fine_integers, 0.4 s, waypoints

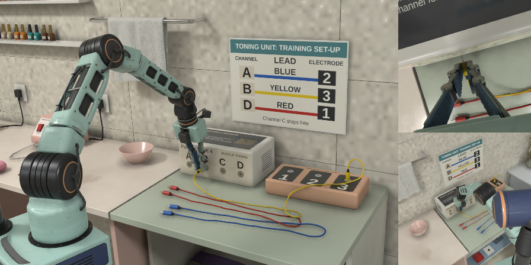R 651 197 68, 28 8 -96, 26 -97 0, 11. Camera -418 -1038 728, 62 72 -31, 74 -67 -6
65078,19664,6762,-30396,-3948,-4552,1142

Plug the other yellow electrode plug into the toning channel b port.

65917,19924,6725,-30400,-3960,-4566,0
